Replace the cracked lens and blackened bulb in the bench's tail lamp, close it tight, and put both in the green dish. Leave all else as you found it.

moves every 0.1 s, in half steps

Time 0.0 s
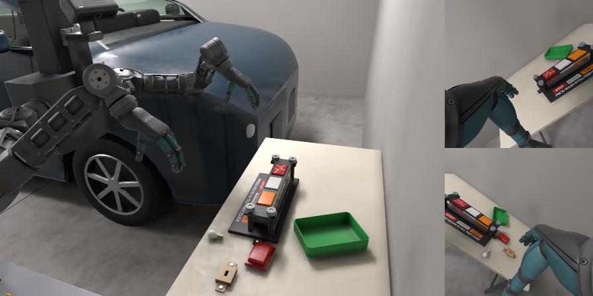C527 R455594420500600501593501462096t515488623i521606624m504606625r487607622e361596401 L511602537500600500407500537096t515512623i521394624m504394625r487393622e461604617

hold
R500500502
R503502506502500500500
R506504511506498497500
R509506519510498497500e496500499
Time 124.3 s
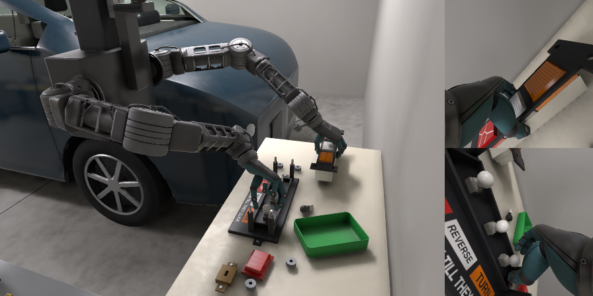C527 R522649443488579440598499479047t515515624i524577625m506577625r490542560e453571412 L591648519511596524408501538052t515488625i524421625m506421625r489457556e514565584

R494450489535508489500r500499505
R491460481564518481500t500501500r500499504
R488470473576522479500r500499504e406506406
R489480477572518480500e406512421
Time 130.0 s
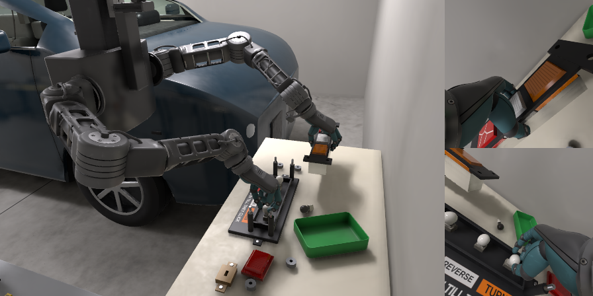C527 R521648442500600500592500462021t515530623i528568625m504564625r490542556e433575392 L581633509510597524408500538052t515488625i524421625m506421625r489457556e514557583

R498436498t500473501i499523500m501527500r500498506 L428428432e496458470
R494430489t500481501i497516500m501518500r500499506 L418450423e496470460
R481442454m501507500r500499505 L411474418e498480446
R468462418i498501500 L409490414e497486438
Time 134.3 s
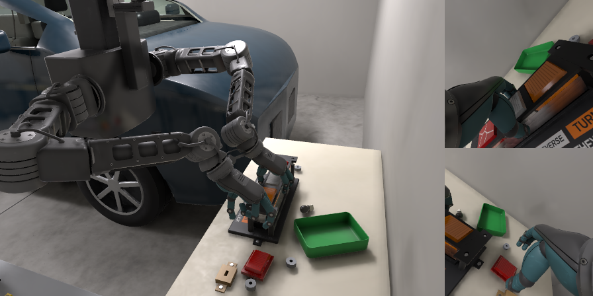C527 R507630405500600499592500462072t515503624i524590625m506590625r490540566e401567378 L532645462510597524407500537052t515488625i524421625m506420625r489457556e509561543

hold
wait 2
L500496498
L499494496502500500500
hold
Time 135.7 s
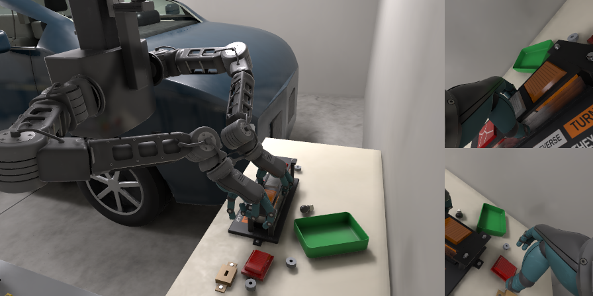C527 R507630405500600499592500462072t515503624i524590625m506590625r490540566e401567378 L532647462509597524407500537052t515488625i524421625m506420625r489457556e509562543

L502508500
L500506500
L500504500
L500502500
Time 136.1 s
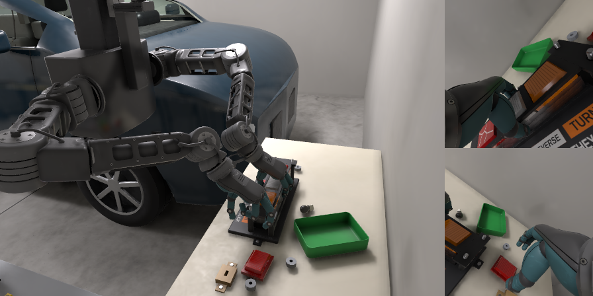C527 R507630405500600499592500462072t515503624i524590625m506590625r490540566e401567378 L532649462510597524407500537052t515488625i524421625m506420625r489457556e509563543

hold
L500500500
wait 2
L500500500t501478496i499511499m500511498
Lt500493500i500504500m500504500
Lt500501500i500499500m500499500
L500498500498500502500t500503500i500497500m500497500
L500486502485500506500t500504500i500495500m500495500e510488529
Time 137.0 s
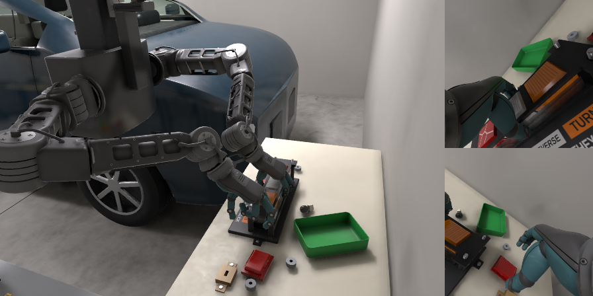C527 R507630405500600499592500462072t515503624i524590625m506590625r490540566e401567378 L532649462509597524407500537057t515490625i524419626m506419626r489457556e509564543

L501472506471500508500t500505500i500493500m500493500r500502504e518480554
L503466508467502509500t500503500i500496500m500496500r501503506
L501472506471502508500t500501500r501503507
L500482500481500507500t500499500r500501505
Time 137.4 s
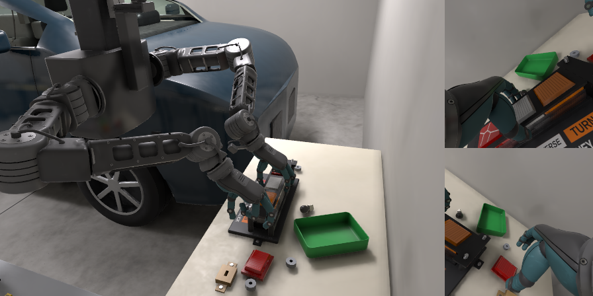C527 R507630405500600499592500462072t515503624i524590625m506590625r490540566e401567378 L532643462504600503408502538066t515494625i524413626m506413626r490460562e512561555

Lr500500504
hold
L500500500
Li499501500
L500500502498500500500
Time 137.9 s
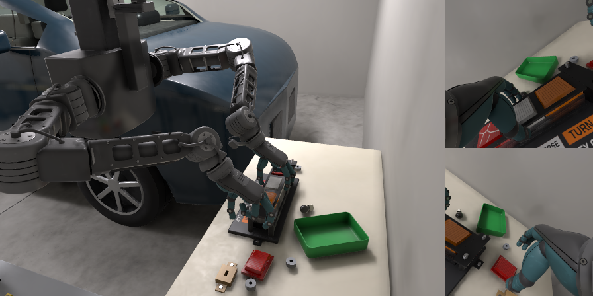C527 R507630405500600499592500462072t515503624i524590625m506590625r490540566e401567378 L532642462502600500407502538065t515493625i524413626m506413626r490460566e513561557

hold
L500500500
Lt500496500i500504500m500505500
hold
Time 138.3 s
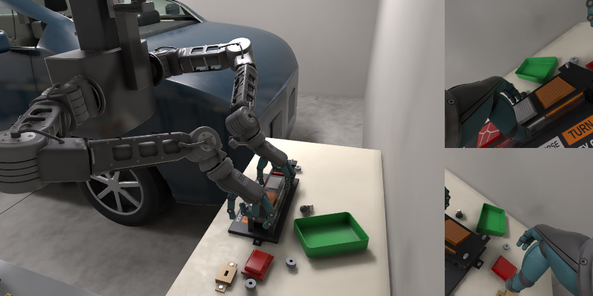C527 R507630405500600499592500462072t515503624i524590625m506590625r490540566e401567378 L532642462502600499407503538063t515493625i523415626m506414626r490460566e513561557

Lt500496500i500504500m500505500
L500500502502502500500t500496500i500504500m500504500
hold
Lt500494499m500504499
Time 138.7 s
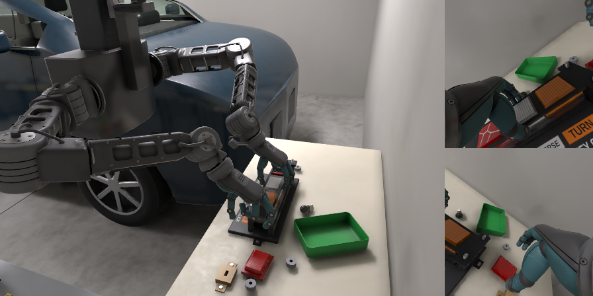C527 R507630405500600499592500462072t515503624i524590625m506590625r490540566e401567378 L532642462502600499408502538056t515490625i523419626m506419626r490460566e513561557

Lt501478497i499510499m500510498r500500498
L500500500500498500500t502464492i499517497m499517495r500500497
Lt502467493
Lt502469493r500500497
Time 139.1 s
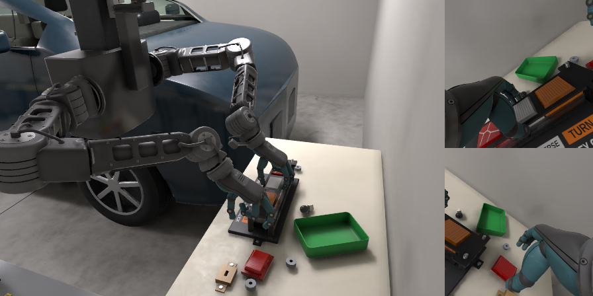C527 R507630405500600499592500462072t515503624i524590625m506590625r490540566e401567378 L532642462502600499407502538052t515487624i524420625m506420625r490460563e513561557

Lt502474495i499514498m500514497r500500497
Lt501480497i499510499m500511498
Lt501485498i499508499m500509498r500499497
L498498500t501488499i500506500m500507499
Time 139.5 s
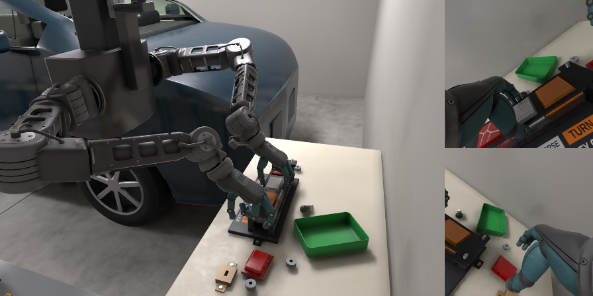C527 R507630405500600499592500462072t515503624i524590625m506590625r490540566e401567378 L532642462502600499407502538053t515488624i523420625m507420625r490459559e513561557

L498496500t501490499i500505499m500506499r500499497
L500494500t501490499
L500494500t501487499i499506499m499507499r500499498
L500492500t501483498i499508499m499509498
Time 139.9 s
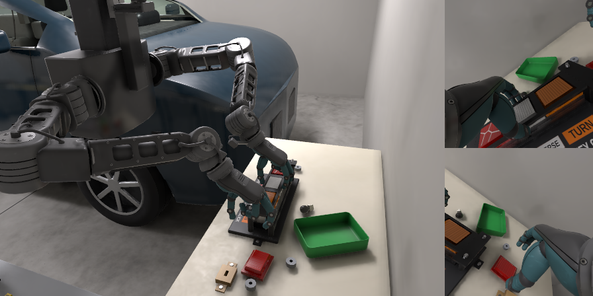C527 R507630405500600499592500462072t515503624i524590625m506590625r490540566e401567378 L532641462502600499407502538054t515488624i524420625m506420625r490458556e513560557

L500490500t501481498i499509499m499510498r500499499
L500490500m500510498
L500492500
L500492500t501482498
